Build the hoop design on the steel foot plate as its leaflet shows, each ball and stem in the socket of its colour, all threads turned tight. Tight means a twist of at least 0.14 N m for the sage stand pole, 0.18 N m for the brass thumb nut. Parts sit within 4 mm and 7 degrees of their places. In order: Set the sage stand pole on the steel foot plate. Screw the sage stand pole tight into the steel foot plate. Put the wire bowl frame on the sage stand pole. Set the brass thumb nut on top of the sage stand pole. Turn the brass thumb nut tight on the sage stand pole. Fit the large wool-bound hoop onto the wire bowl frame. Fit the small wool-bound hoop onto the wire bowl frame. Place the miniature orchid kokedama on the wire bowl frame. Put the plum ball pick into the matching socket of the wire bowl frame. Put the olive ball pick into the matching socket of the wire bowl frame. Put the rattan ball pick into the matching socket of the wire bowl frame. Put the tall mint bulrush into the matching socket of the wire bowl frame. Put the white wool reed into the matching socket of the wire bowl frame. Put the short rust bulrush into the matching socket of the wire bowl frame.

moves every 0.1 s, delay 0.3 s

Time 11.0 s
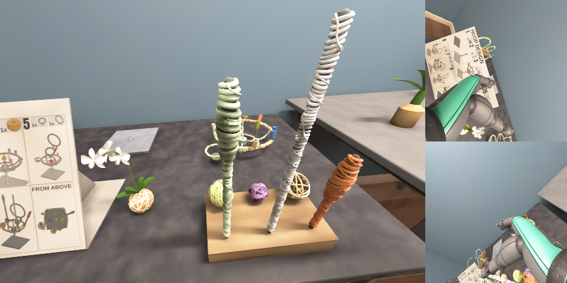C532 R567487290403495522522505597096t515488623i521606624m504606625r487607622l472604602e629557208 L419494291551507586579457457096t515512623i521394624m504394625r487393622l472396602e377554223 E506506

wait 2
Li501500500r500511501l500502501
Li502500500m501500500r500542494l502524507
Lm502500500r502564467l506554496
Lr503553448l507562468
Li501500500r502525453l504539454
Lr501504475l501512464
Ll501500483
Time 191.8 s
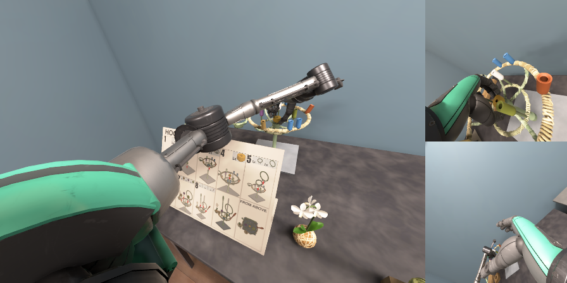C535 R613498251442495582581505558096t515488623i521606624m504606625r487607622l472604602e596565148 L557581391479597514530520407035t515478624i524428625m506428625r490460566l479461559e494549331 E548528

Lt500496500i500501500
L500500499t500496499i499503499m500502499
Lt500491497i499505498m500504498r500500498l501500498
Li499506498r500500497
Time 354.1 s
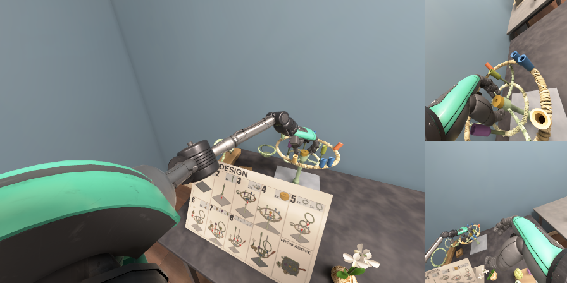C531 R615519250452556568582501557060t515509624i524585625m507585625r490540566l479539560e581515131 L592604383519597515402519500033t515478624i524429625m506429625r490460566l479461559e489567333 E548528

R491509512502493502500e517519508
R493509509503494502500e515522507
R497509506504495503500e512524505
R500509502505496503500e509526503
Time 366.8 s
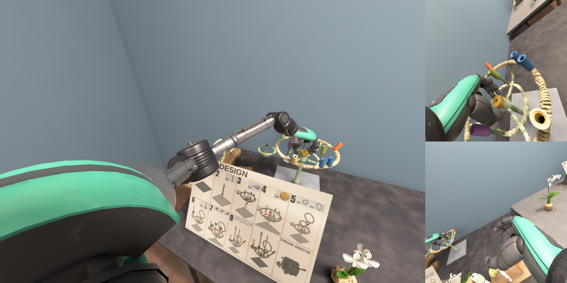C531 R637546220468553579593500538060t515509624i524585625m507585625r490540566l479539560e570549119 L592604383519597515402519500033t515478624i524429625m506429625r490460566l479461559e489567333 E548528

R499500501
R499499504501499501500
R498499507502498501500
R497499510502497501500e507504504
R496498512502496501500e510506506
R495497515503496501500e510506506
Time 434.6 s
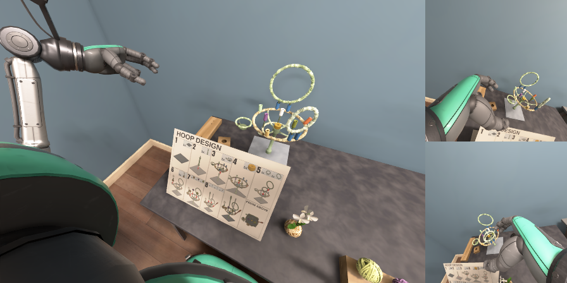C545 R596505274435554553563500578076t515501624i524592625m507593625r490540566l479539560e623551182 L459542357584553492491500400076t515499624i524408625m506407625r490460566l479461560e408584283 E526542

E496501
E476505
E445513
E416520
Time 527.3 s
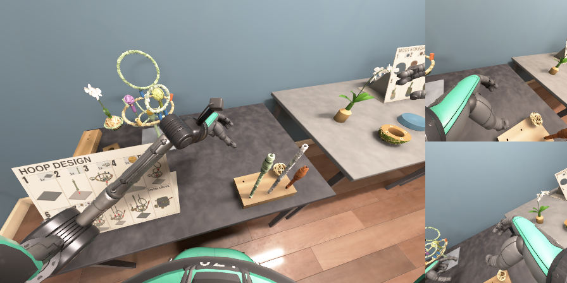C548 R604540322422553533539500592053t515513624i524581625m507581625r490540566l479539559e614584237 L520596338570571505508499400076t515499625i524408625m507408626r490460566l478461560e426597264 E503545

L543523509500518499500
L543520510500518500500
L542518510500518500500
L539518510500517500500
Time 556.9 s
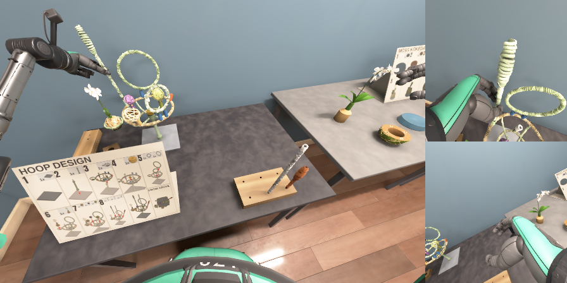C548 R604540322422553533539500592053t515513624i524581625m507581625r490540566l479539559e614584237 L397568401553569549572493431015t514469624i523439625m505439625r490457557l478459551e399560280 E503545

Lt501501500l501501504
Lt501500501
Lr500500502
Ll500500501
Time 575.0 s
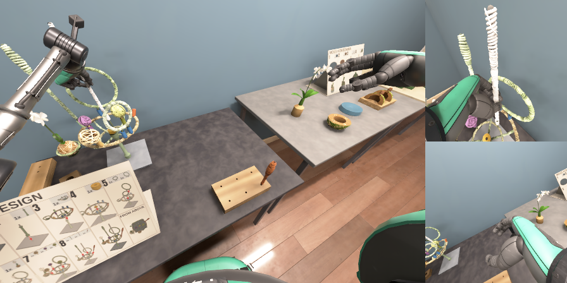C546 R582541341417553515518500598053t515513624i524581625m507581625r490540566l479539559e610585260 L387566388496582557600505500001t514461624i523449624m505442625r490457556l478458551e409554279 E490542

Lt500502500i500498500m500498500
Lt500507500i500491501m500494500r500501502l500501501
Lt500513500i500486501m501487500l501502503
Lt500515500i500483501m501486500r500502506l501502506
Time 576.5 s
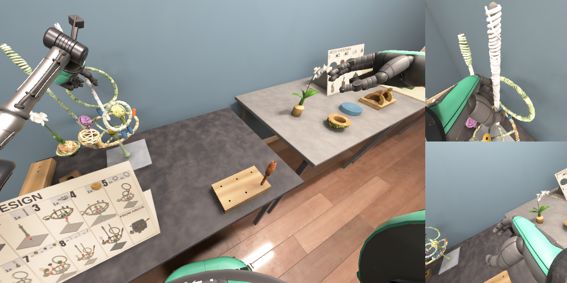C546 R582541340417553515518500598053t515513624i524581625m507581625r490540566l479539559e610585260 L388566387496582557600505500038t515480624i524427625m506427625r490459564l479461559e409554279 E490542

L500500497
L500500491
L500501483
L502501473500501500500
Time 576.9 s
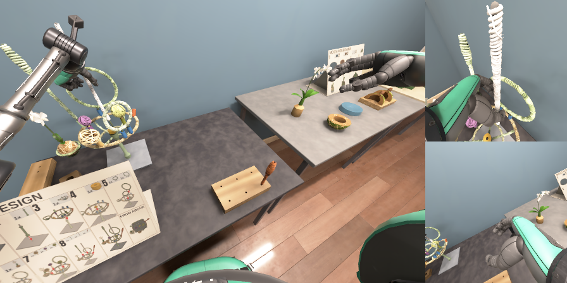C546 R582541340417553515518500598053t515513624i524581625m507581625r490540566l479539559e610585260 L387566387496582557600505500038t515480624i524427625m506427625r490460566l479461560e409554278 E490542

L508499471500503500500
L525492483500508501500
L542486499499512502500
L551483508499515503500e508495510
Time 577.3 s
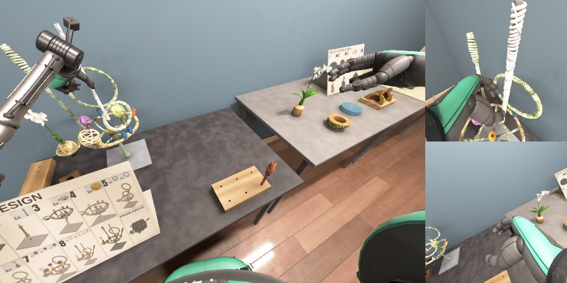C546 R582541340416553515518500598053t515513624i524581625m507581625r490540566l479539559e610585260 L388566380496582557600505499038t515480624i524427625m506427625r490460566l479461560e404558273 E490542

L553484510500515503500e509494511
L553487507500515502500
L553492503500515501500
L553497500501515501500
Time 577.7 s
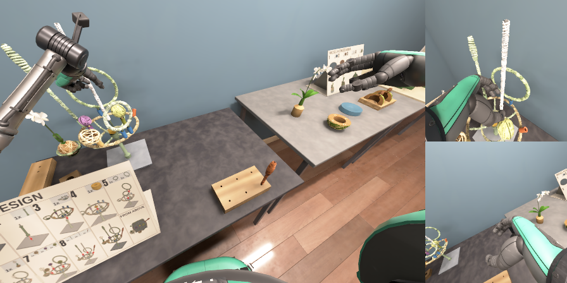C546 R582541341417553515518500598053t515513624i524581625m507581625r490540566l479539559e610585260 L403562377503582557598508484038t515480624i524427625m506426625r490460566l479461560e403559272 E490542

L554502498501515500500
L553507496501515499500e508507503
L552511494501514499500e507508502
L551514492501513499500e508510501
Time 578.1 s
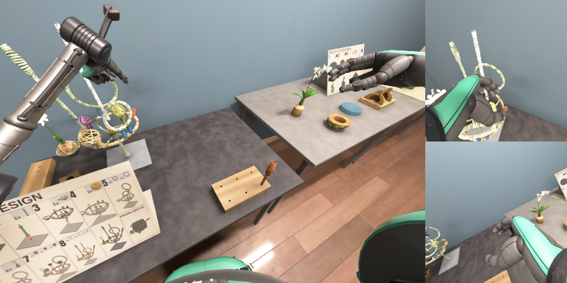C546 R582541341417553515518500598053t515513624i524581625m507581625r490540566l479539559e610585260 L426558379513582555592511463038t515480624i524427625m506426625r490460566l479461560e408560276 E490542

L551516489501513498500
L550516487501513497500
L549518486501513497500
L548518485501512497500
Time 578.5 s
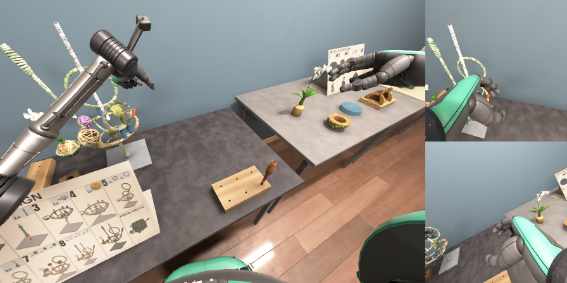C546 R582541340417553515518500598053t515513624i524581625m507581625r490540566l479539559e610585260 L449563377525582552583511445038t515480624i524427625m506426625r490460566l479461560e412563277 E490542

L546519483501512497500e508513496
L546520481501512496500e507513495
L545521480501511496500e508514495
L544523479501511496500e509516494
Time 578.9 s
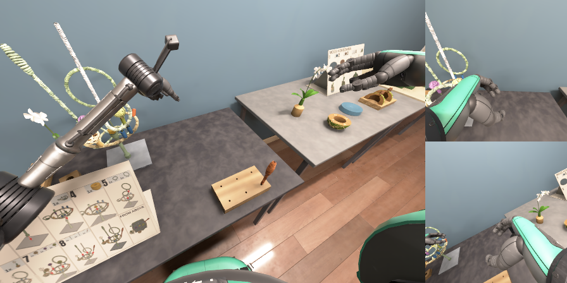C546 R582541340417553515518500598053t515513624i524581625m507581625r490540566l479539559e610585260 L471570371537580548572509431038t515480624i524427625m506426625r490460566l479461560e416570276 E490542

L544523479502511495500e509517493
L543525478502511495500e509517491
L541526477501510495500e509517490
L540526476501510495500e509517489
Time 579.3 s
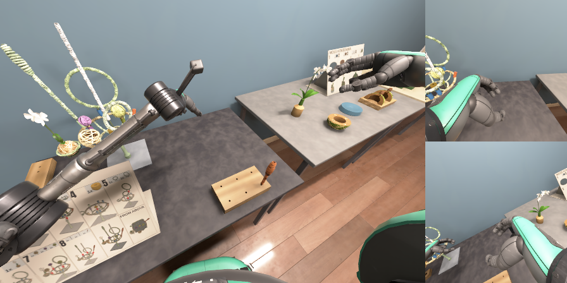C546 R582541341416553515518500598053t515513624i524581625m507581625r490540566l479539559e610585260 L491579363549577542559506420038t515480624i524427625m506426625r490460566l479461560e420576274 E490542

L539528475502510495500e509517488
L538530475502510494500e509517487
L537530475502509494500e510517486
L535531474501509494500e511517486
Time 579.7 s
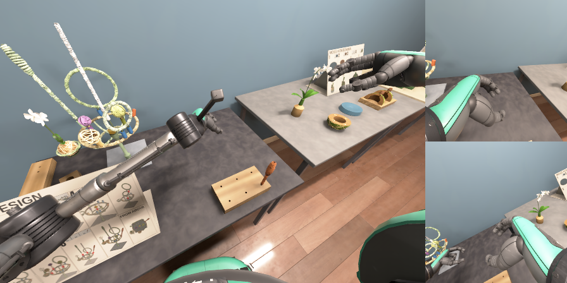C546 R582541341417553515518500598053t515513624i524581625m507581625r490540566l479539559e610585260 L510590353560572535547504412038t515480624i524427625m506426625r490460566l479461560e424583270 E490542

L535531474501509494500e511516485
L534531475502508495500e512515486
L532529477502507495500
L529528481501506495500
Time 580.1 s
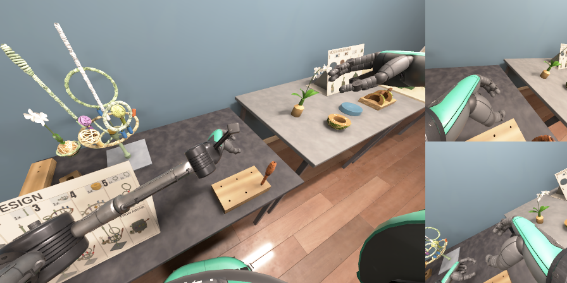C546 R582541341417553515518500598053t515513624i524581625m507581625r490540566l479539559e610585260 L526603342570566528534503406038t515480624i524427625m506426625r490460566l479461560e428591264 E490542

L526525486501505496500
L522522491501504498500
L518520495500503499500
L513516498
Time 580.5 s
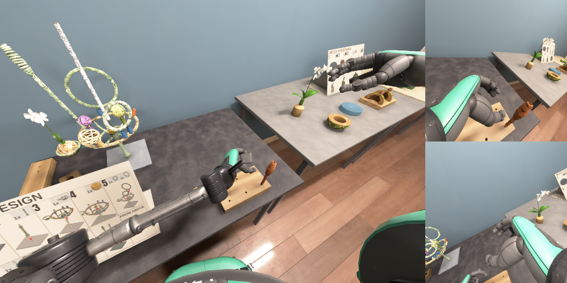C546 R582541340417553515518500598053t515513624i524581625m507581625r490540566l479539559e610585260 L540616332577560521524503403038t515480624i524427625m506426625r490460566l479461560e434597258 E490542

L509511500
L504505500
L501501500e500499502
Le498498502
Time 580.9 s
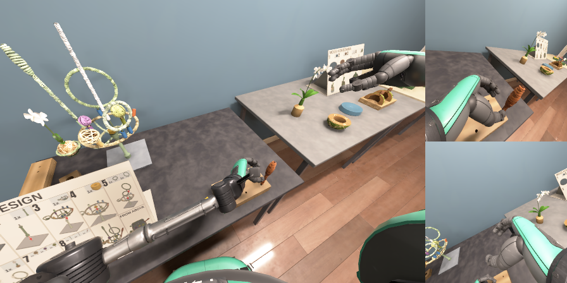C546 R582541340417553515518500598053t515513624i524581625m507581625r490540566l479539559e610585260 L549625329580558517520503402038t515480624i524427625m506426625r490460566l479461560e441599256 E490542

hold
L501500500t500496500i500503500m500503500
L506504501t500495500i500505500m500505500
L511508502501500499500t500495500m500505500
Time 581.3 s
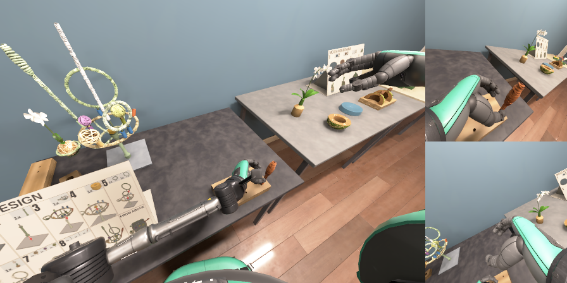C546 R582541340417553515518500598053t515513624i524581625m507581625r490540566l479539559e610585260 L550626329579558518520503402038t515480624i524427625m506426625r490460566l479461560e442599256 E490542

L514510503t500496499i500502499m500502499
L515510503501499499500t501488497i500505499m500505498r500499498l500500498
L512509502t500497500i500501500m500502500r500499500l500501500
L508506501500500499500t501492498i500504499m500505499r500500498l500500498
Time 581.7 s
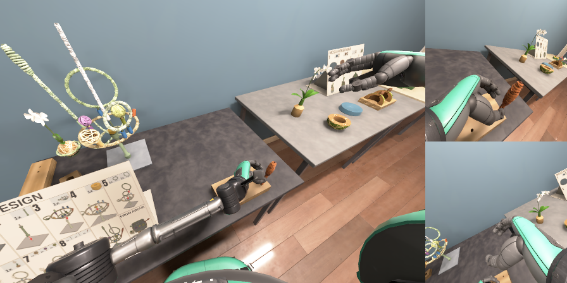C546 R582541341417553515518500598053t515513624i524581625m507581625r490540566l479539559e610585260 L552628330580558518520503402030t515476624i524431625m506431625r490460566l479461560e444600256 E490542

Lt500505501i500498500m500498501r500500501l500500501
L501500500t500505501i500498501
hold
hold
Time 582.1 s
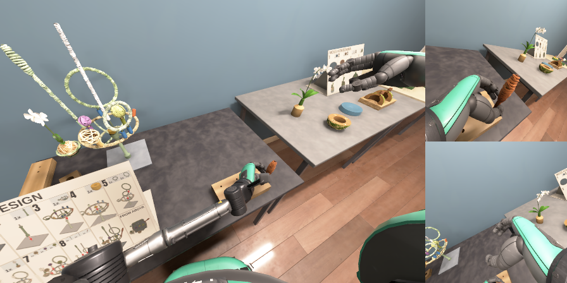C546 R582541341417553515518500598053t515513624i524581625m507581625r490540566l479539559e610585260 L557632331580556519520504402020t515469623i524434625m506434624r490459565l478461559e451601255 E490542

Lt500498500i500503500m500503500
Lt500495500i500506499m500504500
Li500506500m500504500
Lt500496500i500505500m500504500
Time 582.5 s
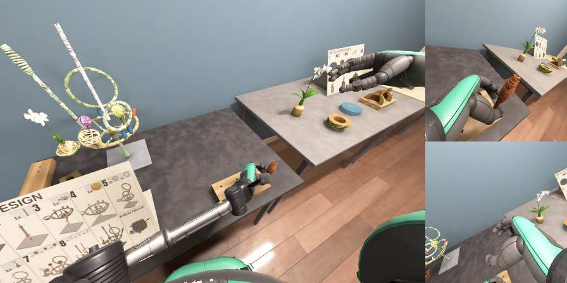C546 R582541341417553515518500598053t515513624i524581625m507581625r490540566l479539559e610585260 L558632331581556519520504402027t515474624i524432626m506432625r490459566l478461559e451601255 E490542

Lt500497500i500499500m500504500
Lt500497500m500504500
Lt500497500m500504500
Lt500496500m500504500
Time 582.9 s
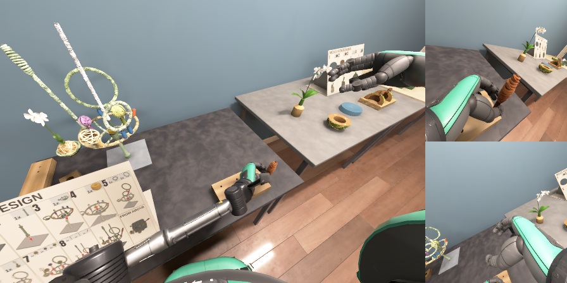C546 R582541341417553515518500598053t515513624i524581625m507581625r490540566l479539559e610585260 L558632331581556519520504402017t515469624i524437626m506437625r490459566l478461559e451601255 E490542

Lt500496500m500505500
Lt500499500i500501500m500501500
Lt500492497i499504499m499504498r500500499l501500499
Lt501484494i499508498m499507496r500500497l501500497
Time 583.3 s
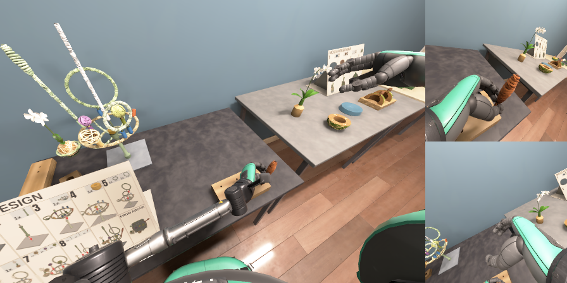C546 R582541341416553515518500598053t515513624i524581625m507581625r490540566l479539559e610585260 L558632331581556519520504402013t515466624i524435625m506441625r490459566l478461559e451601255 E490542

Lt502479492i499510497m499509495
Lm500509495r500500497
Li499510497m500510495r500500497l501500498
Lt503481493i498511497m499511495l501499498
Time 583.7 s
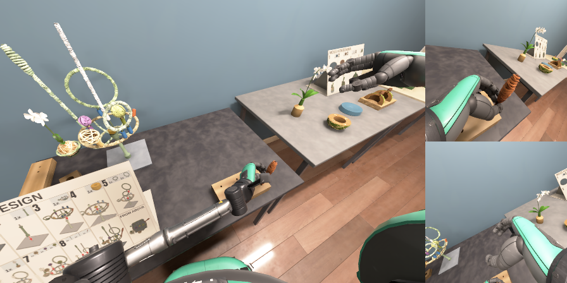C546 R582541341417553515518500598053t515513624i524581625m507581625r490540566l479539559e610585260 L558632331581556519520504402009t515464624i523437625m506442625r490459565l479461558e451601255 E490542

Lt504481492m499511495r500500497l500500498
L500498500t504479492m499512495r500500497l500500498
L500491499l500500498
L499481499i499510497r499499497l500499498e494497507
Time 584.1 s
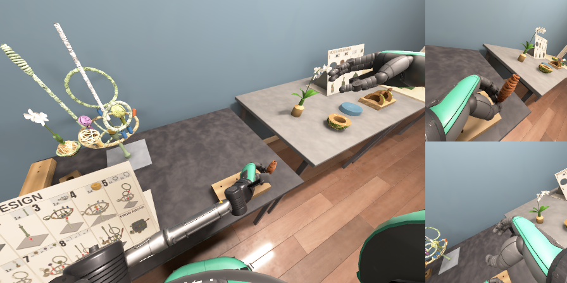C546 R582541341416553515518500598053t515513624i524581625m507581625r490540566l479539559e610585260 L558632331581556519520504402007t514462623i524438625m507443625r491460561l479460555e451601255 E490542

L497472500500499500500e492495510
L492468503500498501500t506479492i498511497m499513494l500499498e490493511
L478471512499496503500
L465477520498494504500t505479491i498512495r500499499l500499499
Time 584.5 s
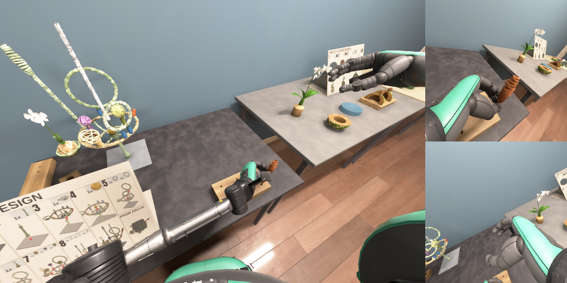C546 R582541340416553515518500598053t515513624i524581625m507581625r490540566l479539559e610585260 L557628330581556519520504402005t513461623i523439625m507443625r490460558l479460553e450600256 E490542

L459480524497493504500
L457481525497493504500e478490511
L457481526497492504500e478488511
L458480525498492504500t504483493i498509497m498508495r500499499e480487510
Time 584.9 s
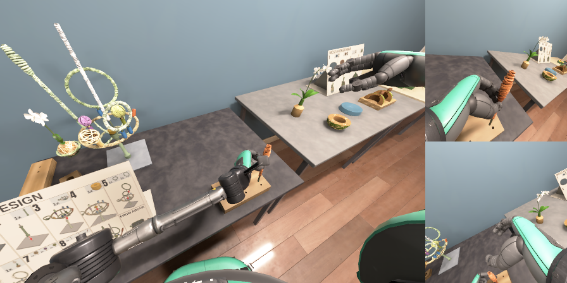C546 R582541341416553515518500598053t515513624i524581625m507581625r490540566l479539559e610585260 L549616335577559523526503403003t515461623i523439625m508445625r490459557l478459551e443597260 E490542

L458480525498492505500t504481492i498510497m498509495e481487510
L457481525497492505500t504483493i498509497m498508496e483487509
L457481525497492504500t503487495i498508497m499506497e484487509
L457480526498493504500e485485509
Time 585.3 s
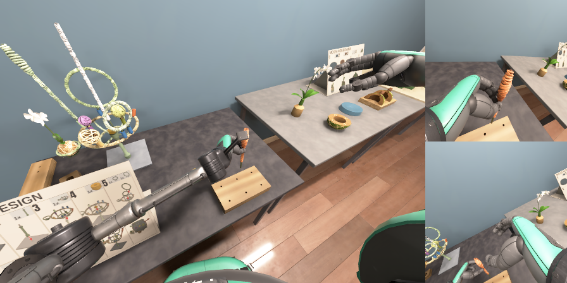C546 R582541341416553515518500598053t515513624i524581625m507581625r490540566l479539559e610585260 L530608346571564529537501407002t515460623i524440625m507446624r490458556l478458551e434592264 E490542

L458481526498492505500m500505498e486485509
L458481526498492505500m500504498
L458481525497492505500
L457481525497492505500
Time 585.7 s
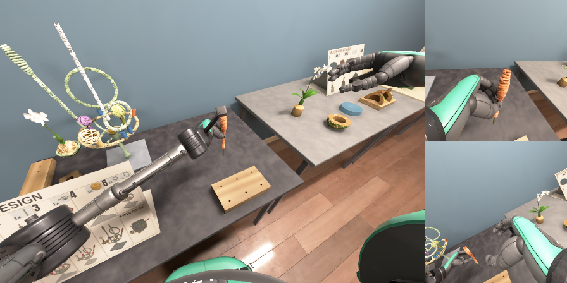C546 R582541341416553515518500598053t515513624i524581625m507581625r490540566l479539559e610585260 L511600357563570534547501412003t516461624i523439625m506447624r490457556l478458551e427587268 E490542

L457480525498492504500i499509497m500503499
L457481525498492504500e491482510
L458481526497492505500e492480511
L458481526497492505500e495480511
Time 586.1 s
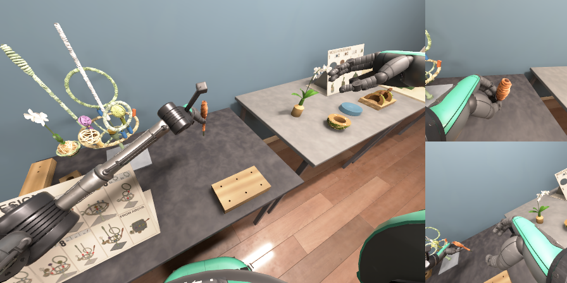C546 R582541341416553515518500598053t515513624i524581625m507581625r490540566l479539559e610585260 L493592368553575538557501418000t516458623i523440625m506450622r490457556l478458551e423580272 E490542

L458480525498492504500
L458480525498492505500
L458481525498492505500
L458481526498492505500t502488496
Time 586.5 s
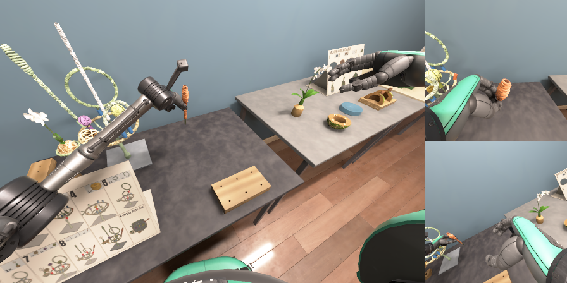C546 R582541340417553515518500598053t515513624i524581625m507581625r490540566l479539559e610585260 L474584379544580541566502425000t516458623i524440625m506450622r490457556l478458551e420572276 E490542

L458481526498492504500t502486495i498511497m499503499
L458481526498492504500t503484493i498512496m499504497
L460481524498492505500t503483492m499505497
L463483522498492505500i498514495m500505497
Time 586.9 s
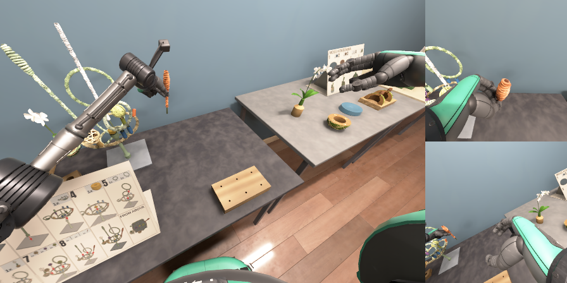C546 R582541341417553515518500598053t515513624i524581625m507581625r490540566l479539559e610585260 L455576391534584543574504433000t516458623i524440625m506450622r490457556l478458551e420564281 E490542

L465487520498493504500t503484493
L469493516499494503500
L474501511500495503500
L479508506500496503500
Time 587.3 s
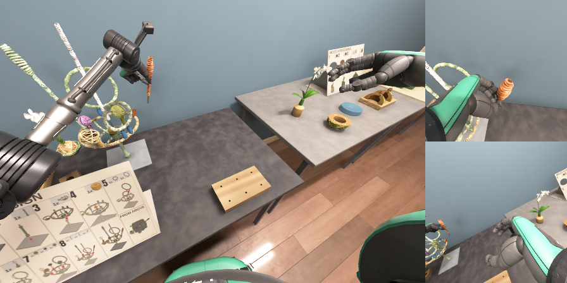C546 R582541341417553515518500598053t515513624i524581625m507581625r490540566l479539559e610585260 L438569401524587543581507442000t515457622i524440625m505451622r490457556l478458551e424553287 E490542

L486511501
L492510498t503487496i497512496m500503499
L496506498t503495499i497508497m500500501
L500502499t503497499i498507497m500499501
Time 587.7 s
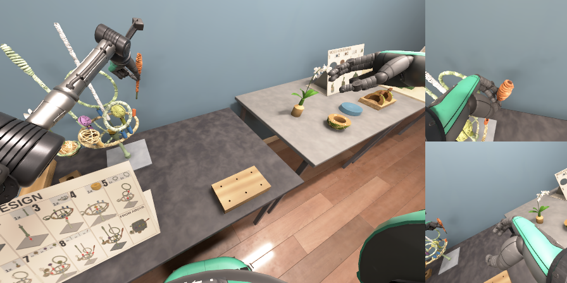C546 R582541341417553515518500598053t515513624i524581625m507581625r490540566l479539559e610585260 L426569406517589542585509448000t515457622i525440625m506451622r490457556l478458551e428547289 E490542

Lt502496498
Lt502494498i499507498
Lt502492498m500501500
L499500499498499499500
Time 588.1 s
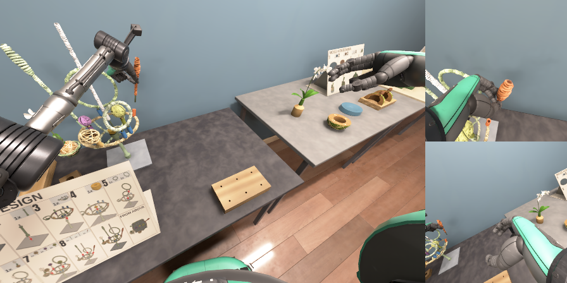C546 R582541341417553515518500598053t515513624i524581625m507581625r490540566l479539559e610585260 L424571405516589543585509448000t516459624i524440625m506451623r490457556l478458551e426549288 E490542

L499500499496499499500
L501499499495498499500
L501500499495498499500
L500500499495498499500i498509497
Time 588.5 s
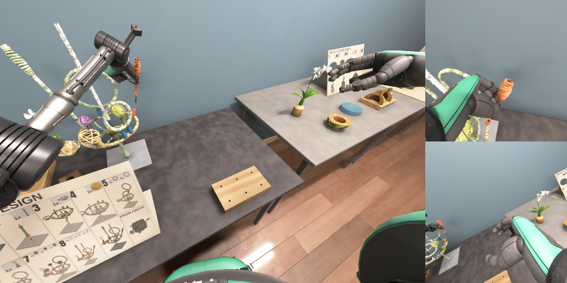C546 R582541341417553515518500598053t515513624i524581625m507581625r490540566l479539559e610585260 L423572405516589542585508449000t516459624i524440625m506451623r490457556l478458551e427549289 E490542

L500500498495498499500
L500499498495498499500
L500500498495498499500
L500500499495498499500
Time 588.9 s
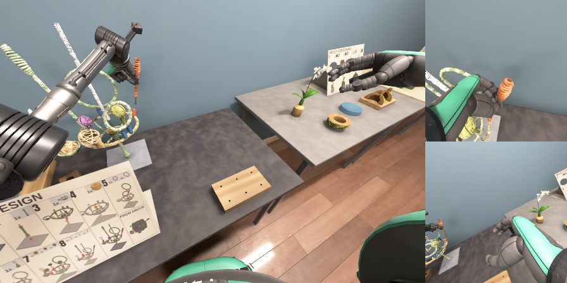C546 R582541341417553515518500598053t515513624i524581625m507581625r490540566l479539559e610585260 L423572405517592536587503450000t516459624i524440625m506451623r490457556l478458551e431545291 E490542

L500500499496498499500
L500500499497499499500t501491497m500501499
L499500498t501492497
L500500498498500500500t501491497e511489501
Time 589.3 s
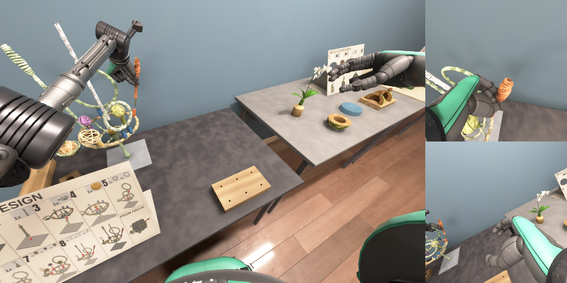C546 R582541341417553515518500598053t515513624i524581625m507581625r490540566l479539559e610585260 L423572404518594530588498453000t516459624i524440625m506451623r490457556l478458551e437538293 E490542

Lt502492497m500501500e512488501
Lt502491497
Lt502493497
L500499499500499500500t502490497i498510497
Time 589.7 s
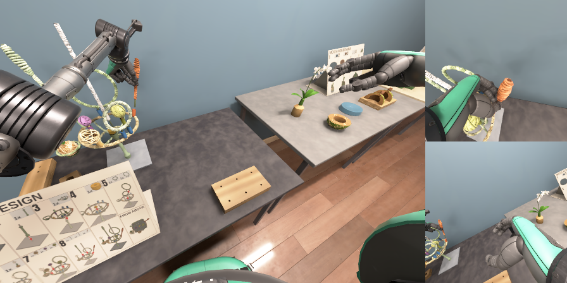C546 R582541340417553515518500598053t515513624i524581625m507581625r490540566l479539559e610585260 L423572403519595526589495454000t516459624i524440625m506451623r490457556l478458551e442533293 E490542

Lt502488496i498511497m500503499
Lt502486495i498511496m500503498
L499500500i498512496
L498502499t502486495
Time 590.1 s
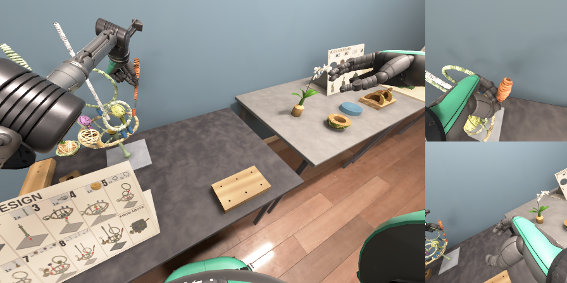C546 R582541340417553515518500598053t515513624i524581625m507581625r490540566l479539559e610585260 L423572403518595526589495454000t516460624i524440625m506452623r490457556l478458551e444531293 E490542

L497504498499500501500t502489497i498510497m499501500
L497504498t501492498i498509497m499500501
L497504499499500501500
L498505499
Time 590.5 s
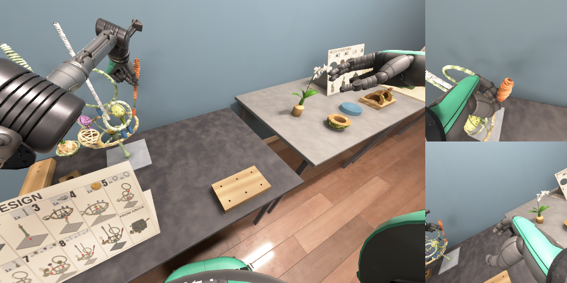C546 R582541340416553515518500598053t515513624i524581625m507581625r490540566l479539559e610585260 L423573403518595526589495455000t516459624i524441626m506452622r490457556l478458551e443532293 E490542

L499505499m500501499e494506499
L498505499e489512498
L498505498e487513498
L498505498
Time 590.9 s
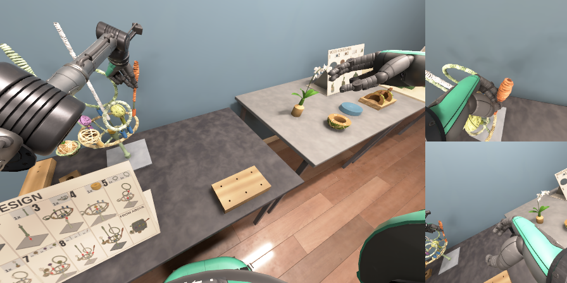C546 R582541340417553515518500598053t515513624i524581625m507581625r490540566l479539559e610585260 L422575402517595525589496455000t516459624i524440626m505452624r490457556l478458551e443533293 E490542

L498504498
L499505498
L499505498
L498504498
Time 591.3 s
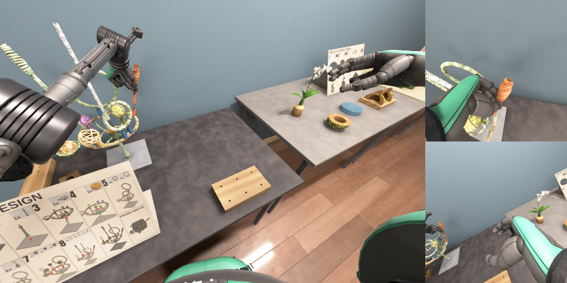C546 R582541340417553515518500598053t515513624i524581625m507581625r490540566l479539559e610585260 L421577402517595525589496455000t516460625i523440626m506452623r490457556l478458551e438537293 E490542

L497505498
L498505498
L498504498
L499502499
